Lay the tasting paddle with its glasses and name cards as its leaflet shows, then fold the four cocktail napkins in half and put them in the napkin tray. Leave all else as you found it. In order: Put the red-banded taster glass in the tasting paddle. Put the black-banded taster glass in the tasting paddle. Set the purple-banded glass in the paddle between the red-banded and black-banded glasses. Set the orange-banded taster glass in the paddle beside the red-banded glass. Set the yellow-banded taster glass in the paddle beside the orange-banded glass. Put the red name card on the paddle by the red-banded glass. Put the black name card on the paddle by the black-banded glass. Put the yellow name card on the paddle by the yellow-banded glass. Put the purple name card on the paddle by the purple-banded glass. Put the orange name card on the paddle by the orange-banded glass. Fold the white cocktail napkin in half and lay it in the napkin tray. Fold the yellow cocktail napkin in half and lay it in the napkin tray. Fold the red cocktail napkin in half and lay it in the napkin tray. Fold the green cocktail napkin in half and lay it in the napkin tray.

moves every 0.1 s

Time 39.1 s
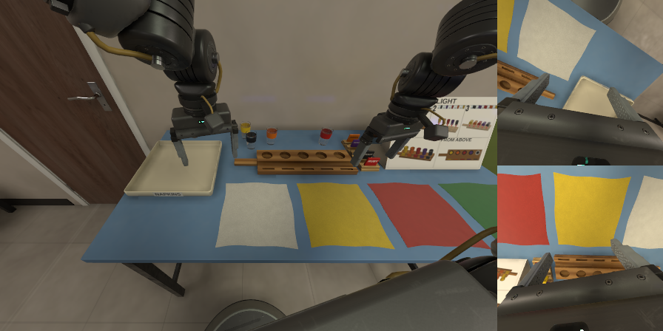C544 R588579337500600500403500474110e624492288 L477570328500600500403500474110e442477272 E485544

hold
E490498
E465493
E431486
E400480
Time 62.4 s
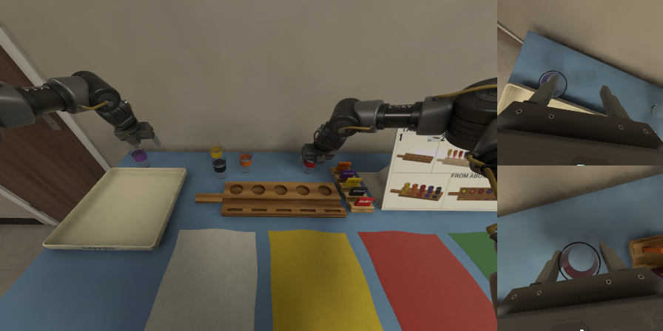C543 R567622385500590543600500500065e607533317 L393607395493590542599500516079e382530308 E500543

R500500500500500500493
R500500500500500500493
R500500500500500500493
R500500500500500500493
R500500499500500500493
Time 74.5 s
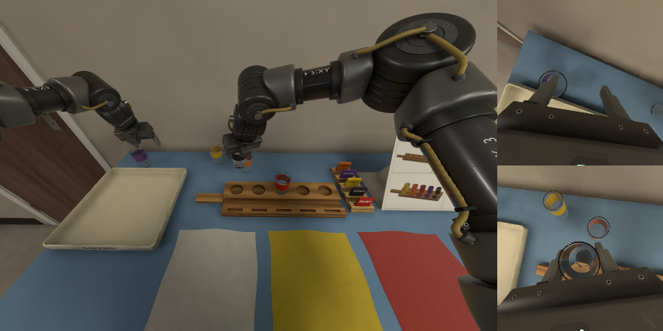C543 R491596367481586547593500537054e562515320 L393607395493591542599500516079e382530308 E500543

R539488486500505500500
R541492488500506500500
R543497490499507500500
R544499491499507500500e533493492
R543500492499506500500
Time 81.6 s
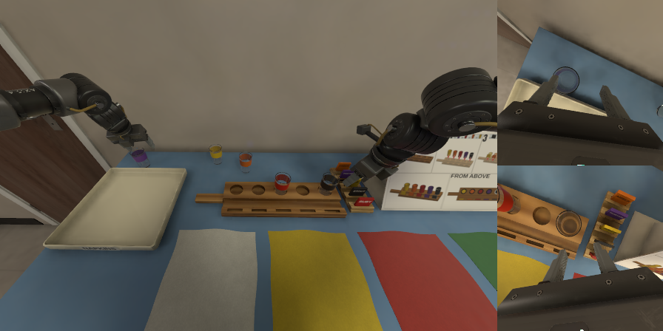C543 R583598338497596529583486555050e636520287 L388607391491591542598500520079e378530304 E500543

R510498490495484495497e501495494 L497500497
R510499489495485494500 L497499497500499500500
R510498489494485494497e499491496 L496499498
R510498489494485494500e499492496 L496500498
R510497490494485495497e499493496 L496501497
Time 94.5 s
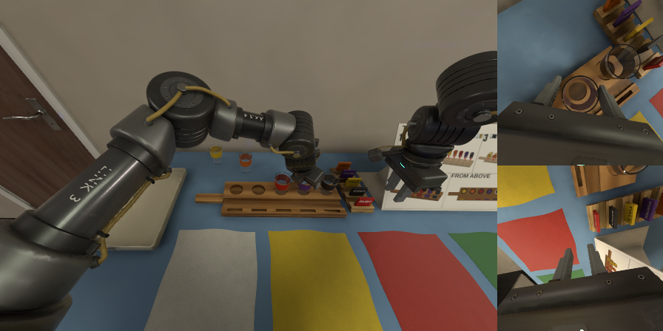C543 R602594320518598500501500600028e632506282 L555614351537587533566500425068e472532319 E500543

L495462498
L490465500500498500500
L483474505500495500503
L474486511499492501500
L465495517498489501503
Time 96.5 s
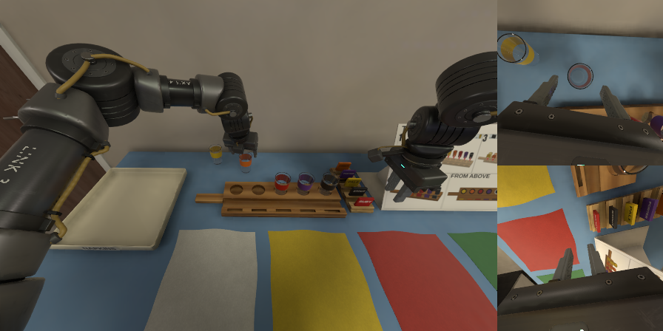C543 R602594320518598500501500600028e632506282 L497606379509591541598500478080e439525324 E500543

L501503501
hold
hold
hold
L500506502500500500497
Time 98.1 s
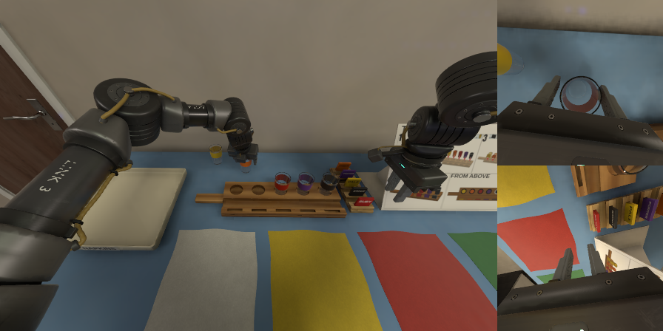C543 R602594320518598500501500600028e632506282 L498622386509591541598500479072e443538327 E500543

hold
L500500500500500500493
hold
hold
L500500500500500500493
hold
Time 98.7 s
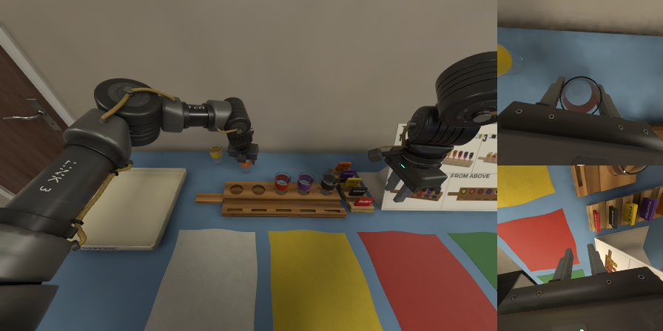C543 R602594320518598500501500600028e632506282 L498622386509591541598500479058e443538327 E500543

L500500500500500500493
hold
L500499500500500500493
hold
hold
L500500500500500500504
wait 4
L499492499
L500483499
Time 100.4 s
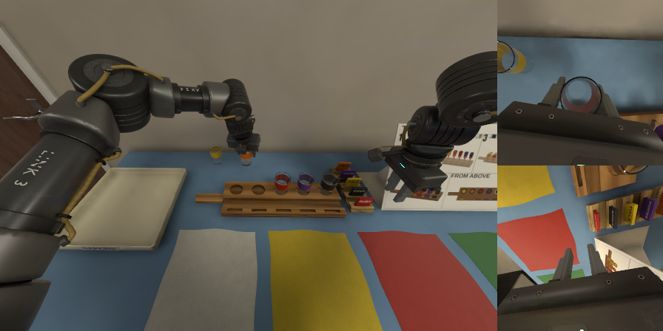C543 R602594320518598500501500600028e632506282 L500608382510590541597500475055e442527324 E500543

L511495470500507500500
L513499467500508499500
L513498467500508500500
L513498466499508500500
L513499466499508500500
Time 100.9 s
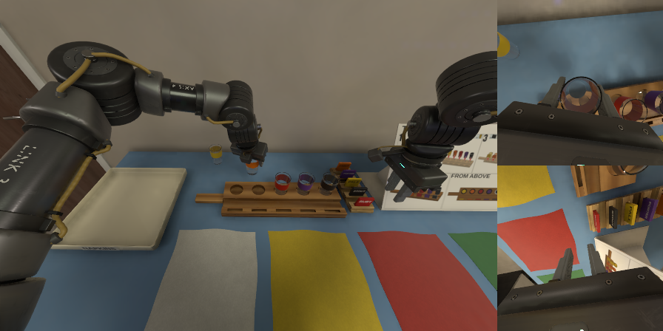C543 R602594320518598500501500600028e632506282 L506607366516590540593500462055e440524323 E500543

L513500467499508500500
L512501469500508500500e505493497
L509506476500506500500e505498499
L505512485
L502515494499501500500
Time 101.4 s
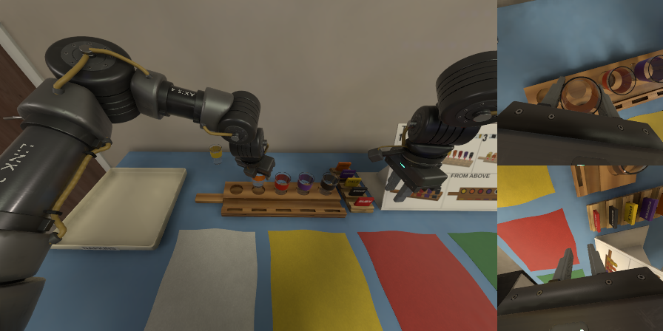C543 R602594320518598500501500600028e632506282 L511609353520590538588500453055e441523323 E500543

L500514499
L500508500
L500503500
hold
hold
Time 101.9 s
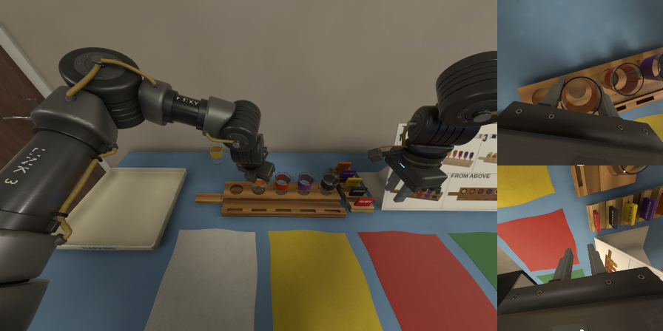C543 R602594320518598500501500600028e632506282 L512613352520591537588500452055e442526324 E500543

hold
hold
L500501500
L501502500
L501504499
L501504499
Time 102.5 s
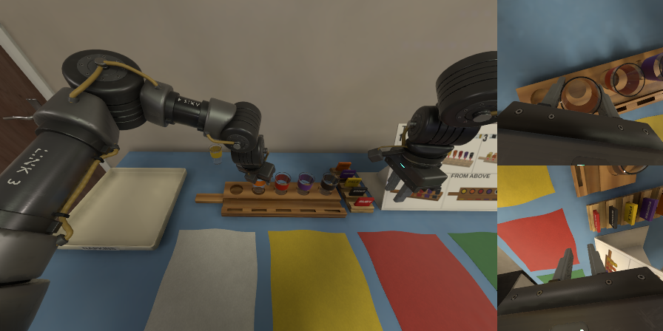C543 R602594320518598500501500600028e632506282 L512614352520591537588500452055e442527324 E500543

L500505500
L500505500
L500505500
L500504500
L499504500
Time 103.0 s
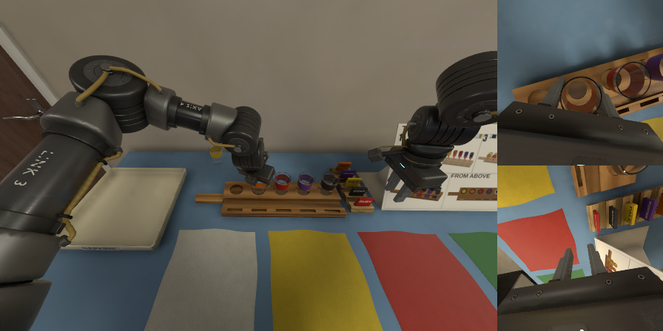C543 R602594320518598500501500600028e632506282 L512617352520591537588500452055e443529325 E500543

L499505500
L500505499
L500505499
L500504500
L500503500
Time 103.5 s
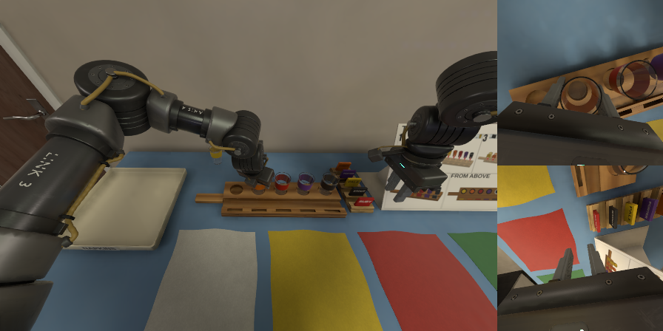C543 R602594320518598500501500600028e632506282 L512619352520591537588500452055e443530325 E500543

L500499500
hold
hold
L500500499
hold
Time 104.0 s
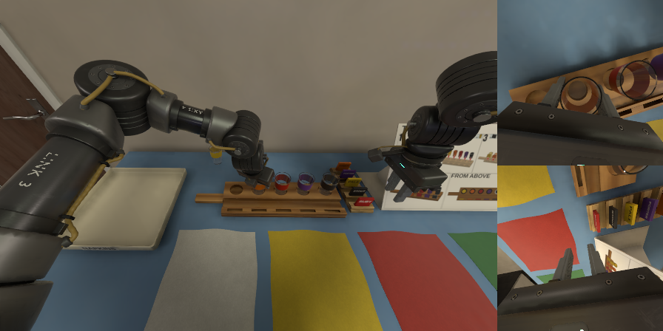C543 R602594320518598500501500600028e632506282 L512619352520591537588500452055e443530325 E500543

hold
L500500500500500500514
hold
hold
hold
hold
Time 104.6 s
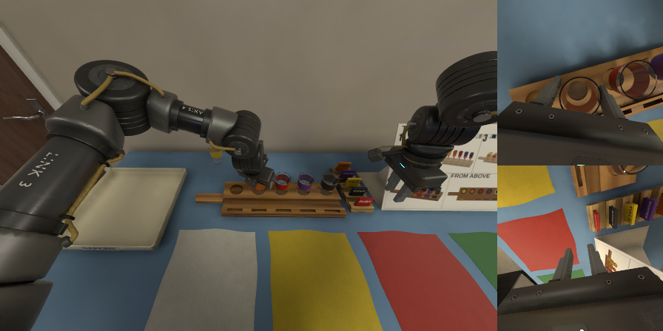C543 R602594320518598500501500600028e632506282 L512619352520591537588500452069e443530325 E500543

hold
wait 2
L499490499
L498479498
L498468496
L497463496
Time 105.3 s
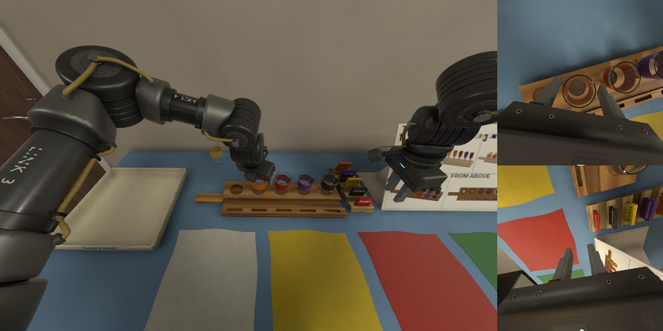C543 R602594320518598500501500600028e632506282 L512610351520591537588500452069e441525324 E500543

L492465501500499500500
L486473508500497500503
L478485517500495500500
L471495524500494500500
L466501527500493500500
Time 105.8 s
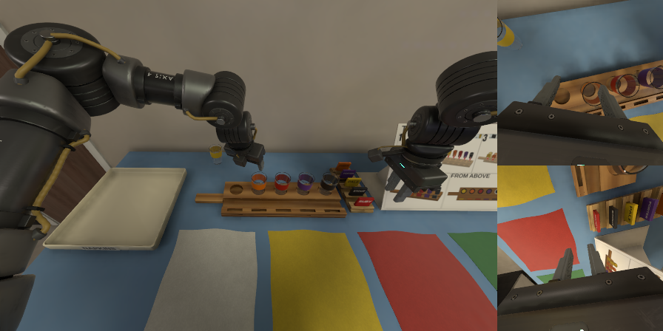C543 R602594320518598500501500600028e632506282 L501600358518591539591500459072e433518321 E500543

L466501528500493500500e477502499
L466500528500493500500e479502499
L466500529500493500504e480503499
L467501528500493500500
L467501528501493500500
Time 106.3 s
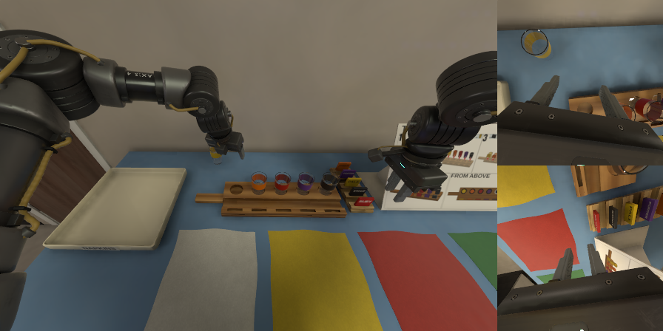C543 R602594320518598500501500600028e632506282 L484601373513591540596500471076e422520321 E500543

L467500528501493500500
L467500527500493500504
L467500527500493500500
L467502527500493500500
L474505524500495500500
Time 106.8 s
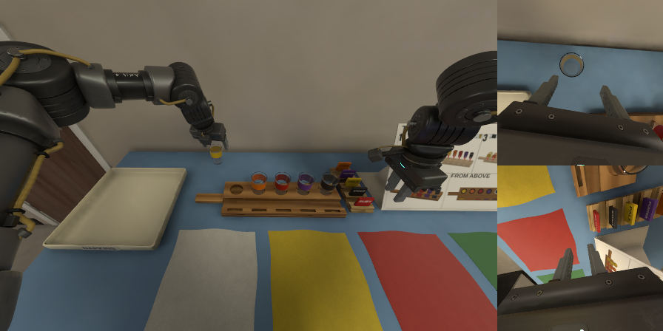C543 R602594320518598500501500600028e632506282 L467601387508591541598499483080e416523321 E500543

L482509520501496500500
L491512514
L498513509
L501508504
L500503501
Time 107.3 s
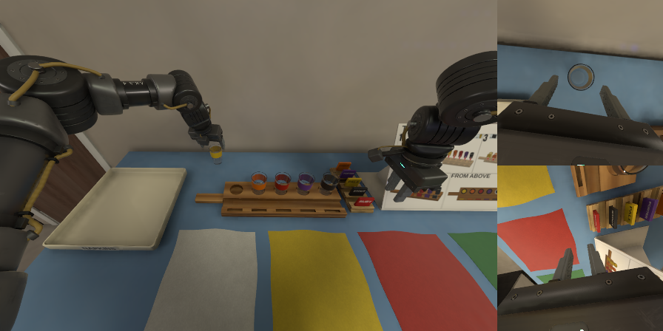C543 R602594320518598500501500600028e632506282 L463607393507590542599500485080e416528322 E500543

L500500500500500500500
hold
hold
L501506502
L501512504500500500496
L502519508
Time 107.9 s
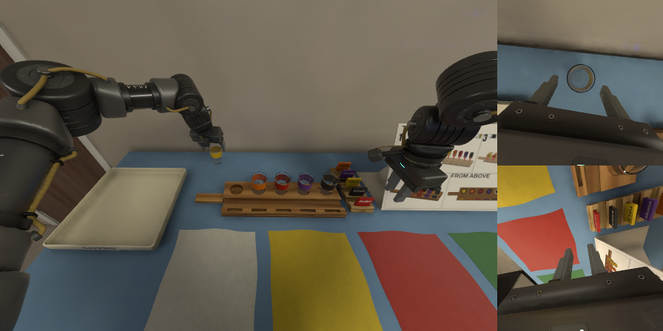C543 R602594320518598500501500600028e632506282 L464610394507590542599500485080e417530323 E500543

L502522511500500501493
L502525511
L502524510500500500500
L501519508
L500512506
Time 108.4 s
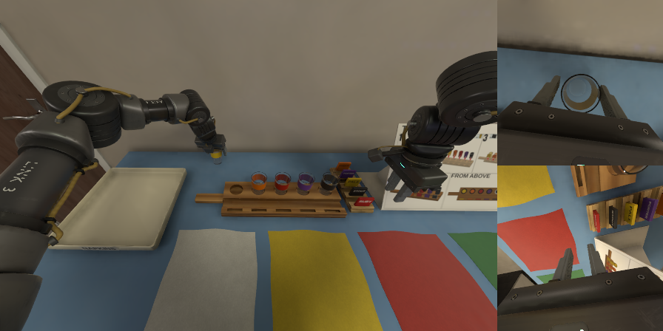C543 R602594320518598500501500600028e632506282 L464621399506591542599500485073e422538326 E500543

L500505503
L500502500
hold
hold
hold
L500500500500500500493
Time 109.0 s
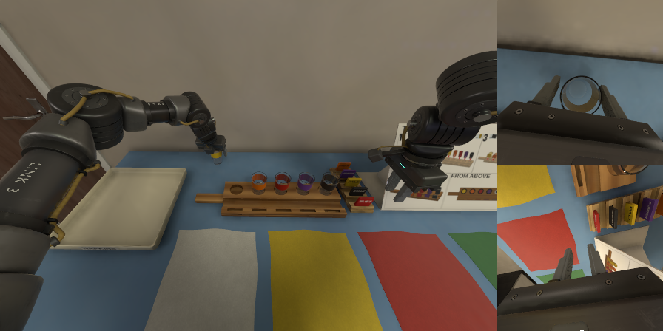C543 R602594320518598500501500600028e632506282 L465622400506591542599500485073e422540326 E500543

hold
hold
L500500500500500500493
hold
L500500500500500500493
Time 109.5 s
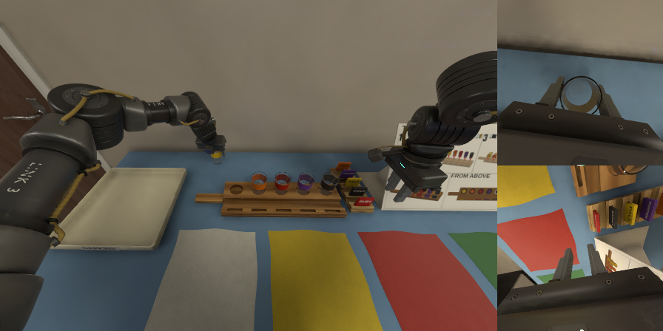C543 R602594320518598500501500600028e632506282 L465622400506591542599500485056e422540326 E500543

hold
L500500500500500500493
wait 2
L500491500
L500482499e501485498
L500473499
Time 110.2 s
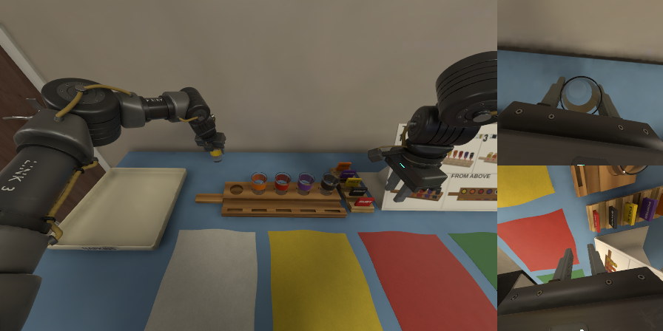C543 R602594320518598500501500600028e632506281 L465618399506591542599500485055e422537326 E500543

L502468497
L505472490500501500500
L509481483500503500500
L513490476500505500500
L516495470499507500500
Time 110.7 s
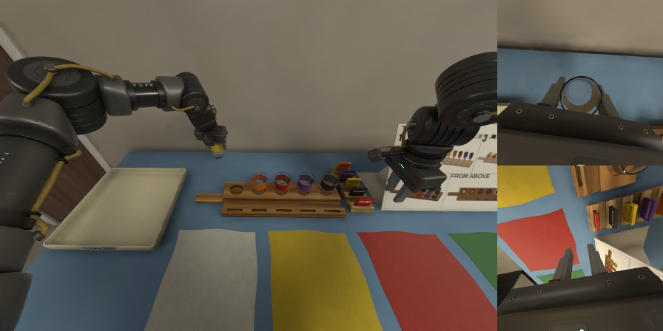C543 R602595320518598500501500600028e632506282 L469608392508591542598500480055e420529323 E500543

L518498467499507500500
L519499467500507500500
L518499467500507500500
L518499467499507500500
L518498468499507500500e500492497
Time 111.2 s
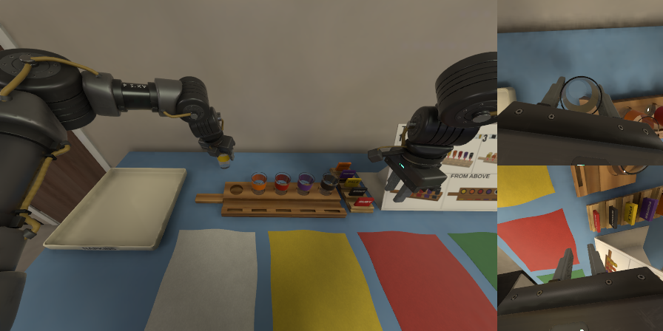C543 R602595320518598500501500600028e632506282 L479607375513591540595500468055e417526322 E500543

L519499467500507500500e502491497
L518499467500507500500
L518499467499507500500
L518499467499507500500
L517500469500507500500
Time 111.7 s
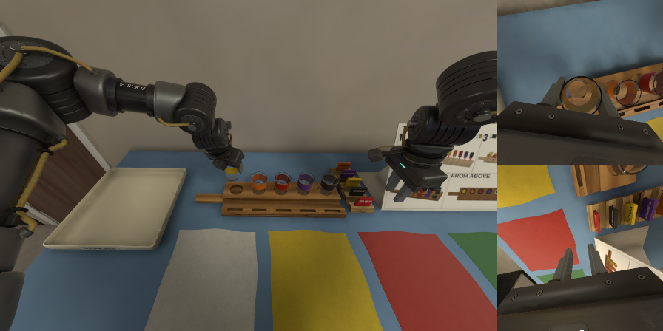C543 R602594320518598500501500600028e632506282 L488606358518591538590500456055e419522321 E500543

L513506477500505500500
L508513485499503499500
L503516494
L500514499500501500500
L500508500
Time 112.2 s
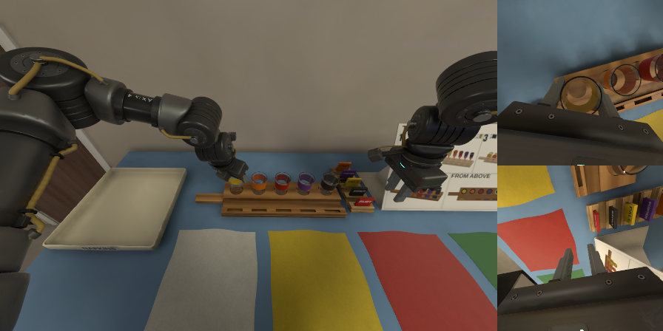C543 R602594320518598500501500600028e632506281 L491613352520591537588500452055e421525322 E500543

hold
hold
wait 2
L499500500
L499501500
L500503500
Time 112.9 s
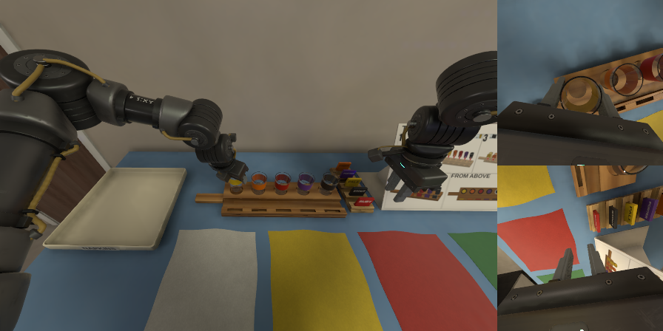C543 R602594320518598500501500600028e632506282 L491613352520591537588500452055e421526323 E500543

L500504500
L499505500
L499505499
L500505499
L500505500
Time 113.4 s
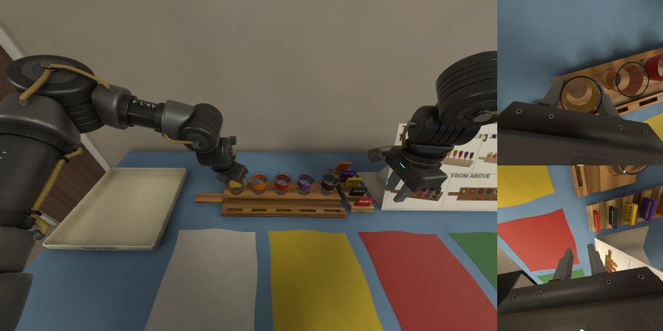C543 R602594320518598500501500600028e632506282 L491616352520591537588500452055e421528323 E500543

L500505500
L500505500
L500505500
L500505500
L500504499
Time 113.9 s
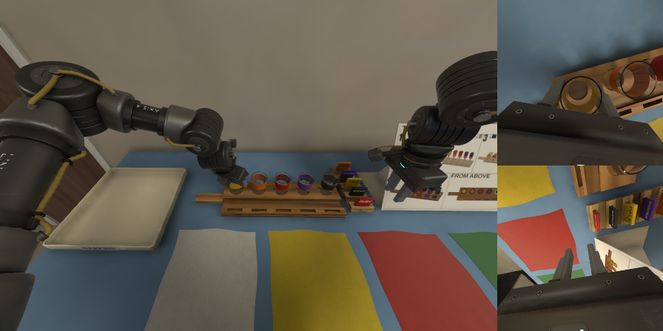C543 R602594320518598500501500600028e632506282 L491619353520591537588500452055e421530324 E500543

L500504499
L500503499e501500500
L500499500
hold
hold
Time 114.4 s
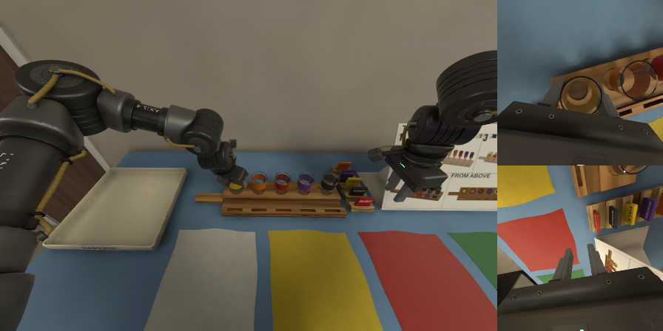C543 R602594320518598500501500600028e632506282 L491619352520591537588500452055e421530324 E500543

hold
hold
hold
L500500500500500500513
hold
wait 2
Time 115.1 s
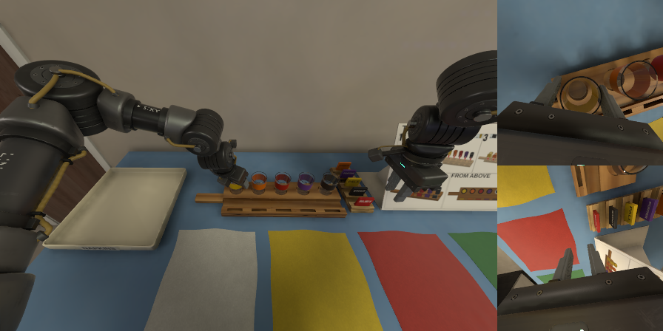C543 R602594320518598500501500600028e632506282 L491619353520591537588500452068e421530324 E500543

hold
hold
R500501501 L499490498
R500502502 L498478497
R499502503 L498466496
R499503504 L497460495500499500500
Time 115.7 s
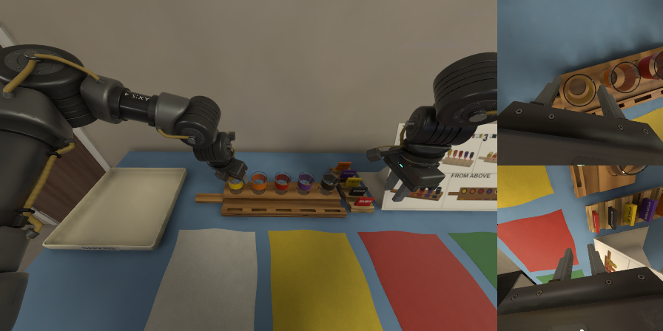C543 R602595321518598500501500600028e632506282 L490609351520591537588500452068e420525322 E500543

R499503505 L494464494499496499500
R499504505 L490474494498492499500
R499504505 L486486493497488498500
R499503505 L483493492497485498497
R499503505 L482497491496484498500
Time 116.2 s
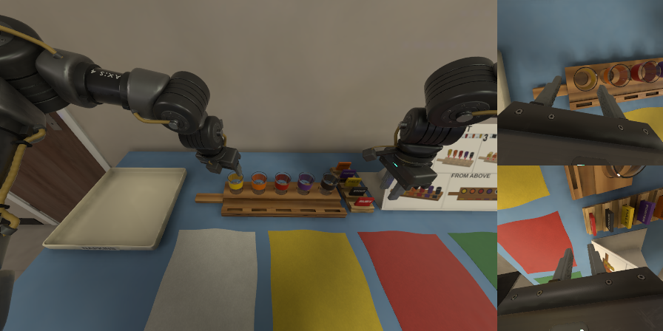C543 R601597324518598500501500600028e631507285 L485599348517591537594496467068e416516318 E500543

R499503505 L482497492496483498500
R500504505 L482497492496483498500
R499504505 L482497491496483498500
R499504505 L482497491496484498500
R499503505 L481497491496484498497e494488492
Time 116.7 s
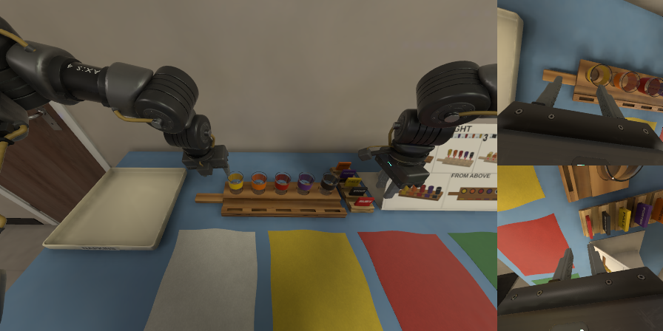C543 R601599327518598500501500600028e629508287 L474597343509594534600490500062e411514316 E500543

R499503504 L481498491496483498500e494487492
R500504504 L483497491496483498500
R500504505 L482497491496484498500
R499503505500500500497 L482497492496484498500e491491491
R498503505500500500497 L482497491496484498500
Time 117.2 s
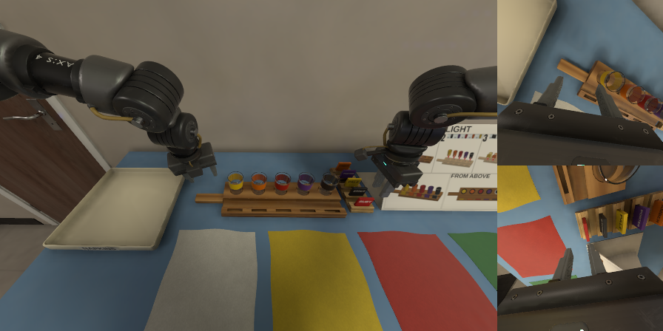C543 R601601329518598500501500600028e628509289 L465596339503595530594488531062e407509311 E500543

R499504504 L482497490496483498496
R500504505 L482497490496483498500
R500503505 L483497491496483498500e491492491
R499504505 L482497492496484498500e490491490
R499504504 L482497491496484498500
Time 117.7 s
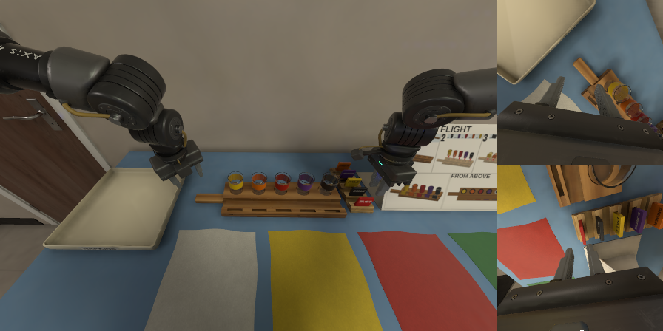C543 R600603332518598500501500600025e627511292 L456595334499597523580487558058e401506307 E500543

R499504503 L482497490496483498500
R499504503 L482497490496483498500
R500504503 L482497490496484498497
R500505503 L483497491496484498496e488495488
R500505502 L483497491496483498500e488494488
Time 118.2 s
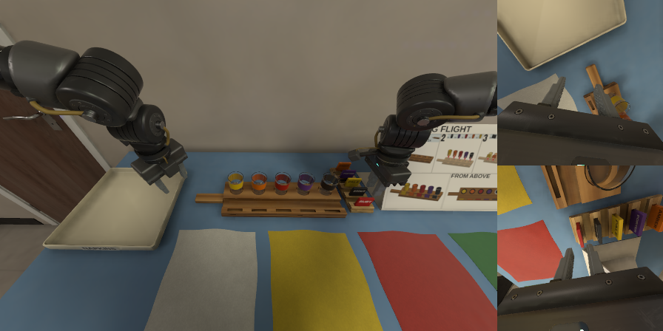C543 R600605333518598500501500600025e627512293 L446593329497599516559489580054e394504302 E500543

R500505501 L483496491496483498500e487497489
R500505501 L483497491496484498500e484500490
R499506500 L482497490496484498500
R499506500 L482497490496483498500
R500506500 L483497490496483498497
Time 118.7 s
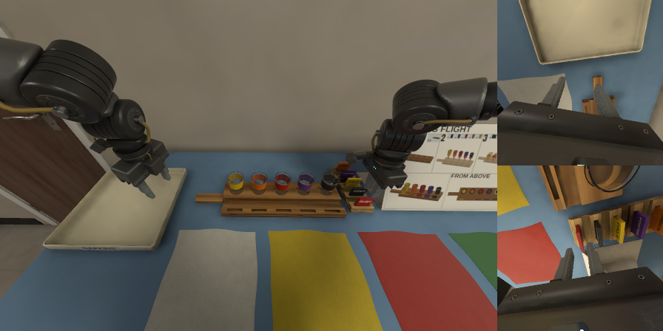C543 R600608333518598500501500600025e626514295 L438592324497600509535493593054e386504297 E500543

R500506500 L483497490496483498500
R500506500 L484497491496484498500e486498486
R500506500 L485497492496485498500e488497486
R500505500 L487497493497487498500
L490498494498490499500
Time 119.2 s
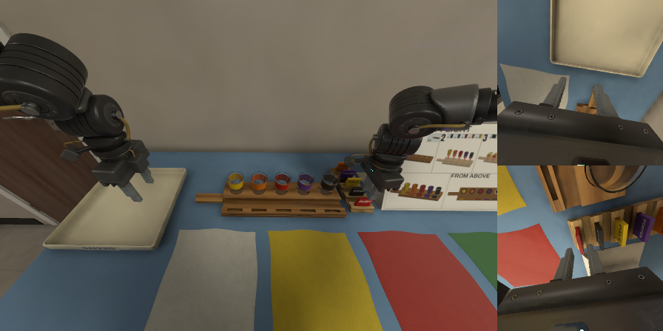C543 R600611334518598500501500600025e626515296 L430590320500600501505499600051e378505290 E500543

R500502500 L493499496498493499500
L496499498
hold
hold
hold
R501504500
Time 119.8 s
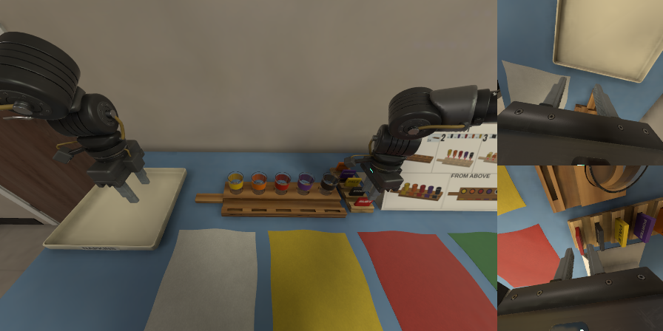C543 R600612334518598500501500600025e626516296 L428590319501600500501500600051e376505288 E500543

R501508500
R502512499
R502515500
R503516500
R503516500
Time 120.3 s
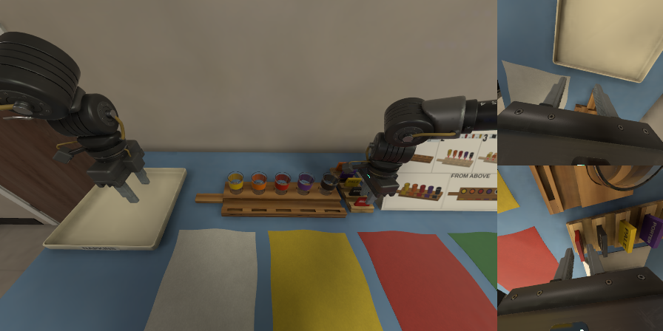C543 R601617334518598500501500600025e627520298 L428590319501600500501500600051e376505288 E500543

R502512499500500501500
R501508500
hold
hold
R500500499
